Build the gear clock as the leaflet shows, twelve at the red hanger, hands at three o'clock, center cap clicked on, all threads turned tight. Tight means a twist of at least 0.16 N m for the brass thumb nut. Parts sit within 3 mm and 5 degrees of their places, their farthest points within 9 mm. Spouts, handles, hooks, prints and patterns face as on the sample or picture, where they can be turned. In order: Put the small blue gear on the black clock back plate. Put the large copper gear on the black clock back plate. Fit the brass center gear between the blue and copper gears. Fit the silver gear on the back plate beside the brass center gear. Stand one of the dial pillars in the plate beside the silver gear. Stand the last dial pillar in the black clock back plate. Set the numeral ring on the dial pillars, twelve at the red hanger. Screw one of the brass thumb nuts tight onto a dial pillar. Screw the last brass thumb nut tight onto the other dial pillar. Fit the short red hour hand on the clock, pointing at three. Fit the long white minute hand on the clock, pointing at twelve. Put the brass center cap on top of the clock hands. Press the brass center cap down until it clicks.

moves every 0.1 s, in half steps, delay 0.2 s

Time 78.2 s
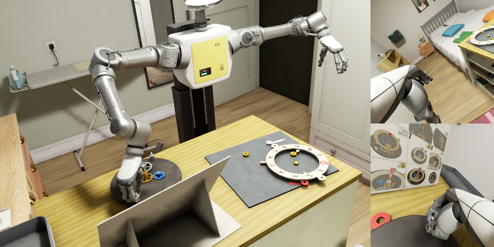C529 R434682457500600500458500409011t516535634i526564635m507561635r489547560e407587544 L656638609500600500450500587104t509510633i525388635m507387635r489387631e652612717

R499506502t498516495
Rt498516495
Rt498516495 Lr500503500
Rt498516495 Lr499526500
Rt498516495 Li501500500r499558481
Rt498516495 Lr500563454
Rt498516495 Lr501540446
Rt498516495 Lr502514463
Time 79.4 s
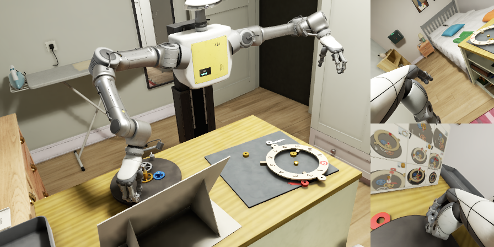C529 R434682457500600500459500409011t516535634i526564635m507561635r489547560e407587544 L656638609500600500450500587104t509510633i526388635m507387635r489457576e652612717

R499500502t500499500i500501500m500501500 Lt502490500i500509500m500509500
Lt502490500i500510500m500510500
Ri500501500m500501500 Lt502490500i500509499m500511500
Rt500499500i500501500m500501500 Lt502490500i500510500m500511500
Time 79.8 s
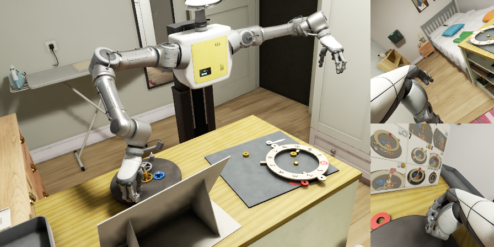C529 R434682457500600500459500409014t516533634i526565635m507562635r489547560e407586544 L656638609500600500450500587090t510501634i526396636m506395635r490456571e652612717

Rt500497500i500503500m500504500 Lt502489500i500510500m500511500
Rt499493500i500508500m500511500r500498504 Lt502489500i500511500m500511500
R499496502t498491500i500511500m500513500r500499505 L496502498t502490500i500511500m500511500
R499476502t498490500i499511500m500512501r500499506 L486502479500502500500t501491500i500511500m500511500
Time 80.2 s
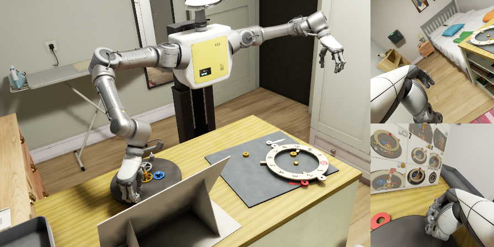C529 R434682457500600500459500409019t515531634i526567635m507565635r489547560e406586544 L656638609500600500450500587064t512489634i526408636m506408635r490456571e652612717

R503456504t499495500r500499506 L475502461500506500500t500489499i499505500m500506499r500500499
R511444505r500499505e493472514 L469500449498508499500t500502500i500501500m501500500r499500500
R524444510r500498504 L467502446498510499500t500502500i500501500m500501500
R554456518 L462504437500514500500t500498500i500503500m500502500
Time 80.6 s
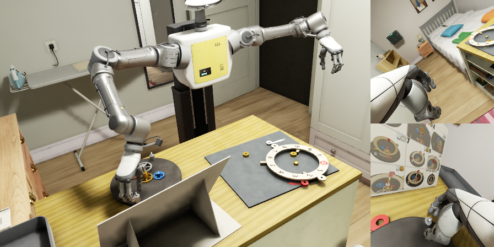C529 R435675457500600500458500409041t514522634i525579636m507579636r489545568e405583547 L652638603500600501452500588041t514477634i525419636m506420635r489456571e654614708

R581472529 L458504428499520502500t502478496i499511498m500511498r500500498
R598486531500502500500r500500501 L456504422497524501500t500499500i500501500m500501500r501500500
R603494531 L455506424498524499500t499504501
R605500532502502501500e559486467 L452508425498524499500
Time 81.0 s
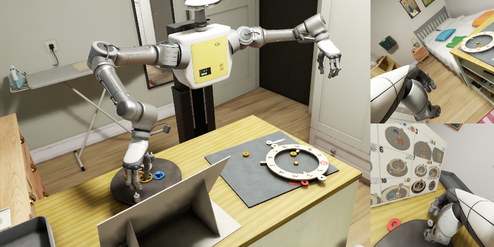C529 R447667461500600500458500409041t514522634i525580636m507579636r489543571e408580545 L644638588500600500463499593027t516469632i525426635m507425634r489456570e658621690

R606502530e569484465 L452508425499524502500
R609500528500502500500 L453510423497524501500i500499500
R608500525500502500500 L455512424498524499500
R605500523 L454512426498522499500
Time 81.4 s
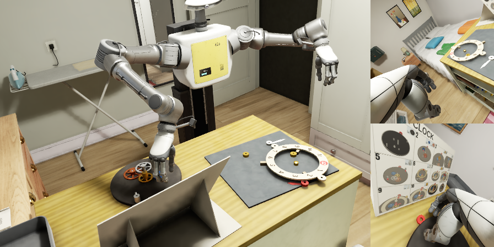C529 R470667467500600500457500410041t514522634i525580636m507579636r489544571e421577538 L634640571500600501480499598040t514477634i525421635m507421635r490456571e657626671

R607502522 L454514426497524501500
R606500519500502500500 L454516426497524501500
R607500518 L456518427499524502500
R609500514500502500500 L455520424497524501500
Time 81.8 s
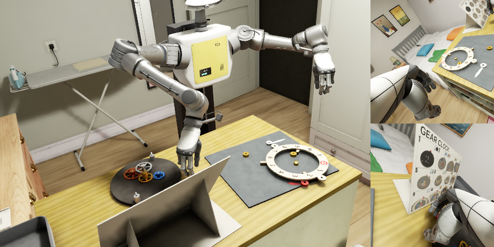C529 R493667471500600500456500410041t514522634i525580636m507579636r489544571e438578532 L625642555500600500498500600041t514478634i525421635m507421635r490456571e653629653

R607502513e599504485 L456524427498522499500
R606502511500502500500 L458528428498522499500
R609500510 L457532429497524501500
R608500507 L459536430497524501500
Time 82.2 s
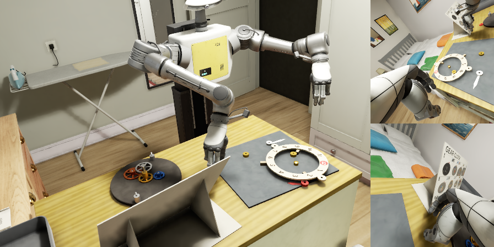C529 R516667474500600500454500411041t514522634i525580636m507579636r489544571e458579528 L615647538501600501515499599041t514478634i525421635m507421635r490456571e646631637

R609500505498502499500 L460544433497522501500
R607502504 L462550437497522501500
R608504502 L466558443498524499500
R606510499 L471564450498522499500
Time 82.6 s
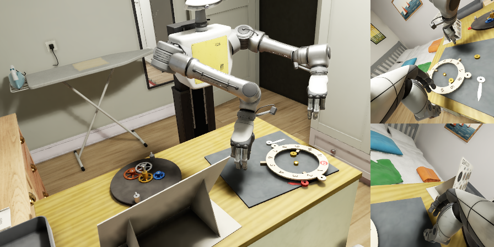C529 R539667475499600500453500412041t514522634i525580636m507579636r489544571e479584529 L606655523500600501532499595041t514478634i525421635m507421635r490456571e638634625

R602518497499502497500 L477572462497518501500
R589532497 L486570475497512501500
R568544498498500499500 L493564487499506502500
R538546499 L496550496
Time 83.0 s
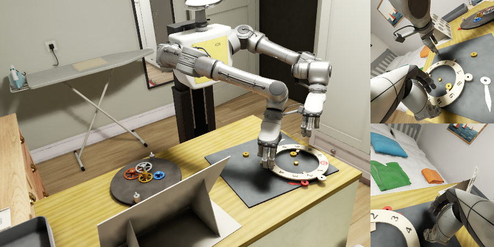C529 R562669474500600501452501412041t514522634i525580636m507579636r489544571e501594534 L600668512500600500546500589041t514478634i525421635m507421635r490456571e630638618

R513540500 L497538501498500499500
R498524499 L499520502
hold
L499500502500500500500
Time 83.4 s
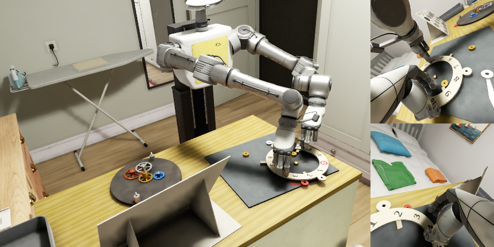C529 R570678474500600501452500412041t514522634i525580636m507579636r489544571e508601537 L600678511500600500548500588041t514478634i525421635m507421635r490456571e629642618

hold
hold
hold
R496500503
R496500504
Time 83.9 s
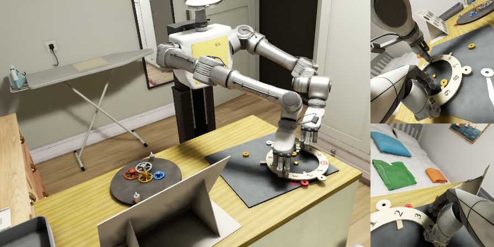C529 R569679473500600500452500412041t514522634i525580636m507579636r489544571e508601536 L600678511500600500548500588041t514478634i525421635m507421635r490456571e629642618

hold
hold
R497502501t500501500i500499500m500499500 L498504504t500499500
R497512501t501504500i500496500m500495500 L498516504t501495500i500504500m500503500
R499524502t501505500i500495500m500494500 L498526504t501494500i500505500m500504500
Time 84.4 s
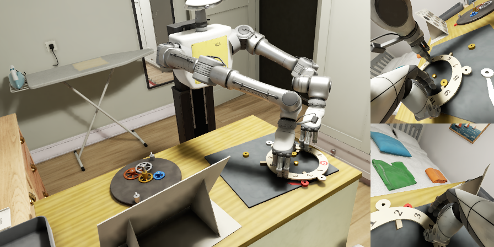C529 R569679474500600500452500412041t514522634i525580636m507579636r489544571e508601536 L600678511500600500548500588041t514478634i525421635m507421635r490456571e629642618

R499524502t501505500i500495500m500494500 L498526504i500505500m500505500
R499518502t501504500i500495500m500494500 L499520502t501495500i500505500m500505500
Rt501504500i500495500m500494500 Lt501496500i500505500m500505500
Rt500499500i500495500m500494500 Lt500501500i500505500m500499500
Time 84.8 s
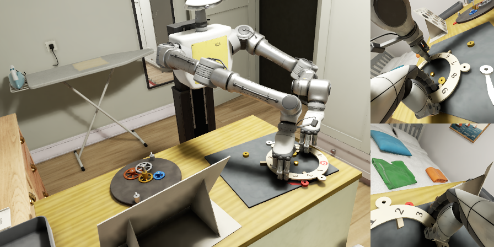C529 R569683473500600500452500412031t515526634i525574636m507572636r489544571e509604537 L600683511500600500548500588031t515472634i525426635m507425635r490456571e628645618

Rt500501500i500499500m500499500 Lt500501500i500505500
Rt501508498i500497499m500497498r500500499 Li500506500
Rt502516496i499495498m500495497r500500497 Lt501495499i500502499m500502499
Rt502520495i499492498m499492497 Lt501488497i499504498m500506498r500500498
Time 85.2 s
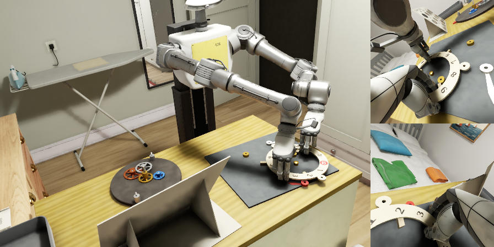C529 R569683473500600500452500412028t514526635i526572636m507568636r489544571e509604537 L600683511500600500548500588029t515473635i526431636m507425635r490456571e628645618

Rt502518495i499492498r500500497 Lt502482495i499507497m500509498r500500497
Rt501518496i499491498r500500497 Lt502482495i499509497m500508498r500500497
Rt501517496m500492497r500500497 Lt501483496r500500497
Rt501517496r500500497 Lt501483496r500500497
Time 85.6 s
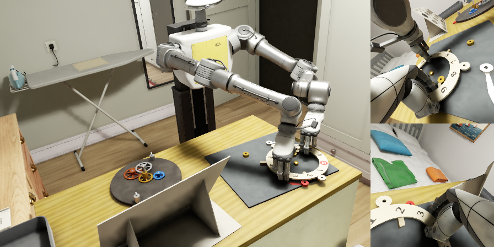C529 R569683473500600500452500412025t515529634i526571635m506568636r489544568e509604537 L600683511500600500548500588025t515470634i526431635m507427635r490456569e628645618

R496496503t501517495r500501497 L499498502t501483496r500500497
R496478503t501517495r500501497 L498478504t501483496r500500497
R495454506500502500500t501517495r500501497 L496454504500502500500t501483495r500499497
R486430515500506500500t501518496r500501497 L493430510500506500500t501484495r500499497
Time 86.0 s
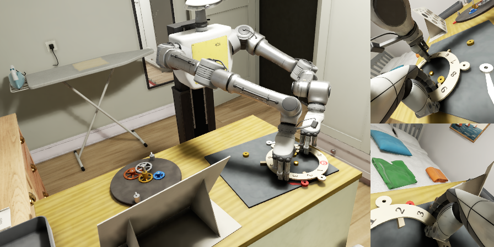C529 R569683473500600500452500412025t515528634i526571636m507568636r489544564e508603536 L600683511500600500548500588025t515470634i526431635m507427635r490456565e628644618

R473420527500508500500t501517496 L486420515500508500500t501484495r500499497
R460422540501510498500t501517496r500501499 L476422526500510500500t501484495
R447432552503512499500t501517495r500501499 L463436538500512500500t501484495r499499498
R438448563502514501500t501517495 L454450547500514500500t501484495r499498499
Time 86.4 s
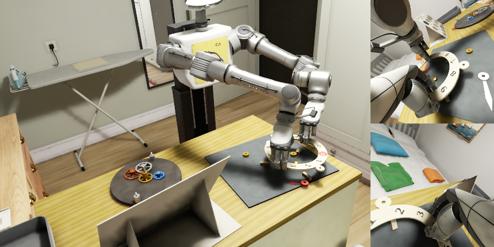C529 R565668477500600500448500414025t515529634i526571636m507568636r489545561e501590534 L598668513500600500552500585025t515470634i526431635m507427635r490455561e631638618

R432464569502514501500t501517495 L448464555502514501500t501484495m499508497
R429480574502512501500t501517495 L444480559502512501500t501484496
R429490576502512501500t501517495 L442492558502512501500t501484496
R426496577503514504500t501517495e451466500 L442498558502512501500t501484496
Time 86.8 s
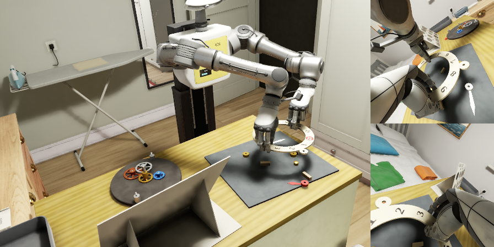C529 R553658490501600500440500420025t515528634i526571636m507568636r489546560e486578532 L588658523500600500560500580025t515470634i526431635m507427635r489453560e634636621

R426500577504514502500t501517495 L441502560502512501500t502483496
R428504578502512501500t501517496 L441504560500514500500t502483496
R429508576502512501500t501517496 L442508558500514500500t502483496
R433518572503512504500t501517496 L446520556502510501500t502483496
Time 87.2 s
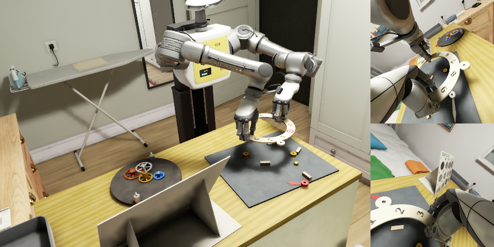C529 R537658506501600500433501426025t515528634i526571636m507568636r489546560e474572532 L576658536500600500567500574025t515470634i526431635m507427635r489453560e636639624

R444530564504510502500t501518495 L453532550502508501500t502483495
R464538540502506501500t501518495 L469538531502506501500t502483495
R481540520t501517495 L486540515t502483495
R495526506t501517495 L496526504t502483495
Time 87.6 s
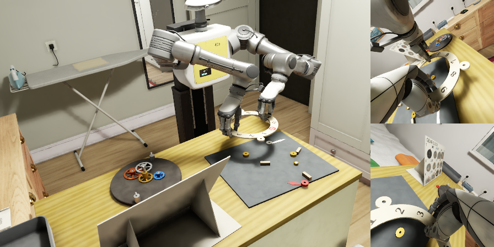C529 R525662519501600500428501431025t515528634i526571636m507568636r489546560e468573531 L565662546500600500572500569025t515470634i526431635m507427635r489453560e635644627

Rt501517495 Lt502483495
R500500504502500501500t501517495 Lt502484495
Rt501517496 Lt502483495
Rt501517496 Lt502483496
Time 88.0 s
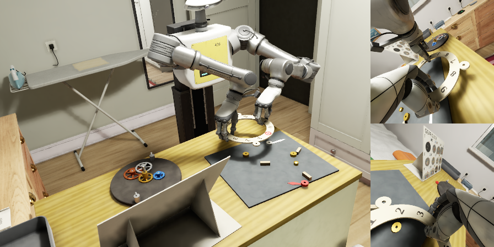C529 R524666520500600500427500432025t515528634i526571636m507568636r489546560e469575530 L564666547500600500573500568025t515470634i526431635m507427635r489453560e635646628

Rt501517496 Lt502483496
Rt501517495 Lt502483496
R501500503t500517495 L501502503t502483495i498508498
Rt500517495 Lt502483495
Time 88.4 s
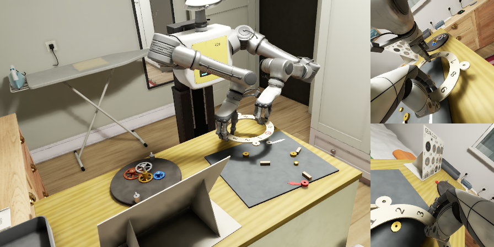C529 R524666520500600501427501432025t515528634i526571636m507568636r489546560e469575530 L564666547500600500573500568025t515470634i526431635m507427635r489453560e635646628

R501500503t500517495 Lt502483495
Rt500517495 Lt502483495
Rt500517495 Lt502483495
Rt500517496 Lt502483495 B500497499
Rt500517496 Lt501483495 B501490495
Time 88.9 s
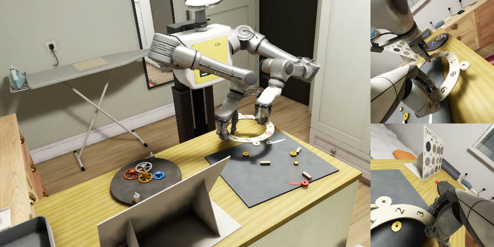C529 R524666520500600501427501432025t515529634i526571636m507568636r489546560e469575530 L565667547500600500573500568025t515470634i525431635m507427635r489453560e635646628

Rt500517496 Lt501483495 B503479490
Rt500517495 L493500496t501483495 B504467485
Rt500517495i499491497 Lt501483495 B505456480
Rt500517495 Lt501483495 B505448476
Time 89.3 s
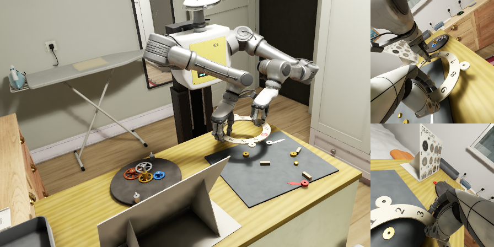C529 R514666516500600500425500434025t515528634i526571636m507568636r489546560e459575526 L556667541499600500575500566025t515470634i525431635m507427635r489453560e627646619

Rt500517495 Lt501483495 B506441473
Rt500517496 Lt501483495 B506436470
Rt500517496 Lt501483495 B506433468
Rt500517496 Lt501483495 B506432468
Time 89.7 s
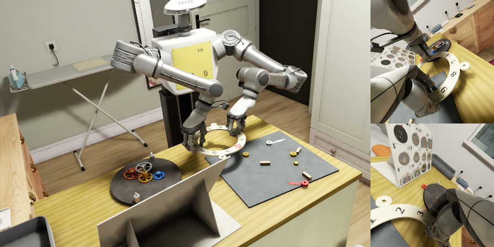C529 R481666501500600501420500440025t515529634i526571635m507568636r489546560e428575516 L525666523500600500580500560025t515470634i525431635m507427635r489453560e603646596

Rt500517496 Lt501483495 B506434469
Rt500517495 Lt501483495 B506438471
Rt500517495 Lt501483495 B505443473
Rt500517495 Lt501483495 B505451477
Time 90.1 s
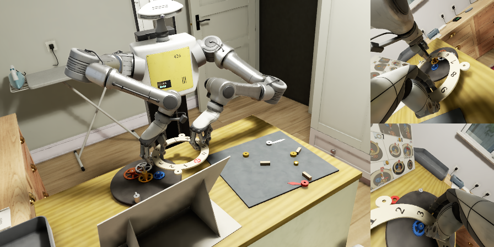C529 R442666487501600501415501447025t515529634i526571635m507568636r489546560e391575507 L487667505500600500585499553025t515470634i525431635m507427635r489453560e572646571

Rt500517496 Lt501483495 B504460481
Rt500517496 Lt501483495 B503470486
Rt500517496 Lt501483495 B502481492
Rt500517495 Lt501483495
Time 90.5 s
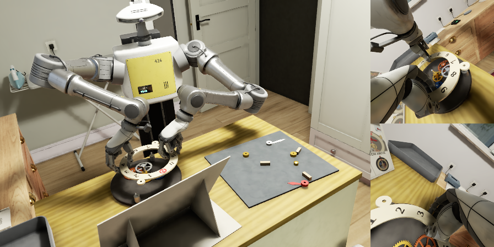C529 R417666481501600501412501452025t515529634i526571635m507568636r489546560e367575504 L463667496501600500588499548025t515470634i525431635m507427635r489453560e552646557

Rt500517495 Lt501483495
Rt500517495 Lt501483495
Rt500517496 Lt501483495
Rt500517496 Lt501483495
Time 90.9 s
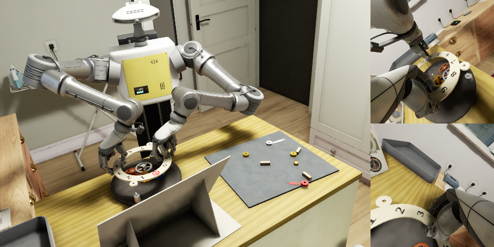C529 R416666480500600501412501453025t515529634i526571635m507568636r489546560e365575503 L462667495500600500588500547025t515470634i525431635m507427635r489453560e550646556

Rt500517496 Lt501483495
Rt500517495 Lt501483495
Rt500517495 Lt501483495
Rt500517495 Lt501483495
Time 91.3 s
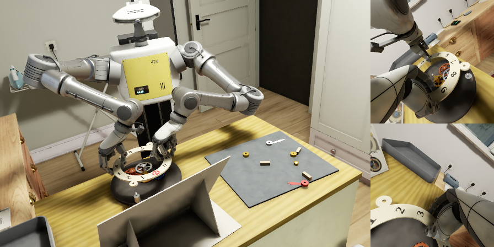C529 R415666480500600501412501453025t515529634i526571635m507568636r489546560e365575503 L461667495500600500588500547025t515470634i525431635m507427635r489453560e550646555

Rt500517495 Lt501483495
Rt500517495 Lt501483495
R496508503t500517495 L496508503t501483495
R490520502t500517496 L490522502t501483495
R490532502t500517496 L488532501t501483495
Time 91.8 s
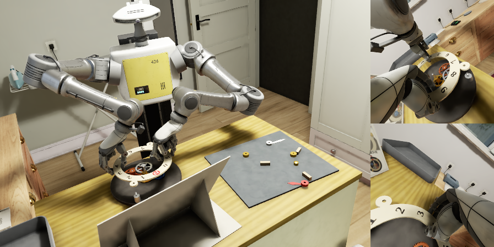C529 R415666480500600501412501453025t515529634i526571635m507568636r489546560e365575503 L461667495500600500588500547025t515470634i525431635m507427635r489453560e550647555

R495536502498500499500t500517496 L493536501t501483495
R498528504t500517495 L499526502t501483495
Rt500517495 L501512503t500483495
Rt500517495 Lt500483495
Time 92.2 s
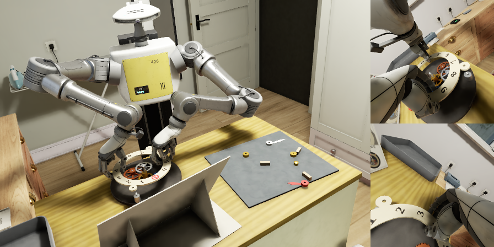C529 R414673480501600500412501453025t515529634i526571635m507568636r489546560e365579502 L460673495500600501588500547025t515470634i525431635m507427635r489453560e549650557

Rt499517495 Lt500483495
Rt499517495 Lt500483495
Rt499517496 Lt500483495
Rt499517496 Lt500483495
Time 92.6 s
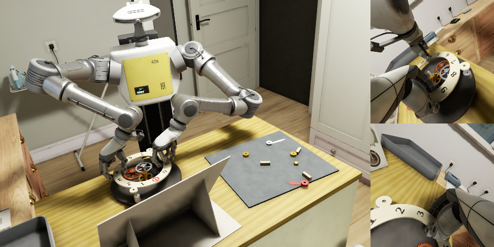C529 R414674480501600500412501453025t515529634i526571635m507568636r489546560e365579502 L460674495500600500588500547025t515470634i525431635m507427635r489453560e549651557

R505502503t499517495 L504502502t500483495
R510502503t499517495 L508502502t500483495
R511504501t499517495 L511504501t500483495
R506506501t499517496 L506508501t500483496
R501510503t499517496 L501510503t500483496
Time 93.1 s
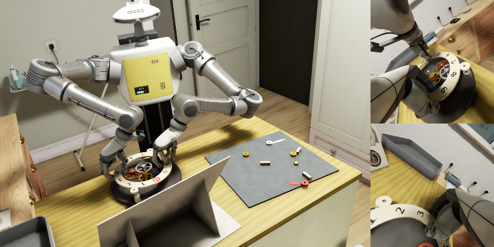C529 R415674480501600500412501453025t515529634i526571635m507568636r489546560e366580502 L461674495500600500588500547025t515471634i525432635m507427635r489453560e549651557

R498510504t499517495 L499510502t500483495
R499510502t499517495 L499510502t500483495
R499510502t499517495 L499512502t500483495
R501510503t499517495 L499512502t500483495
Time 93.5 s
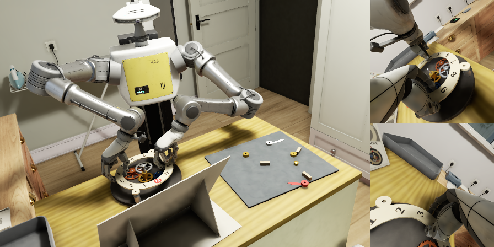C529 R415676480501600500412501453025t515529634i526571635m507568636r489546560e367581501 L461676495500600500588500547025t515470634i525432635m507427635r489453560e549652558

R501510503t499517495 L499510502t500483495
R501510503t499517495 L501508503t500483495
R499510502t499517496 L499510502t500483495
R499508502t499517496 L499508502t500483495
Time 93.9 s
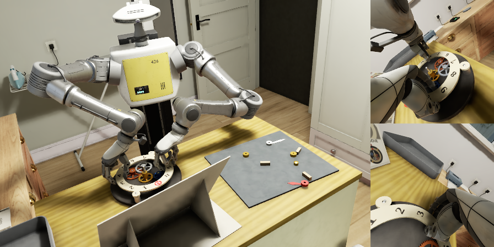C529 R415678480501600500412501453025t515529634i526571635m507568636r489546560e367582501 L461678495500600500588500547025t515470634i525432635m507427635r489453560e549653559

R501500503t499517496 L501500503t500483495
Rt499517495 Lt500483496
Rt499517495 Lt500483495
Rt499517495 Lt500483495
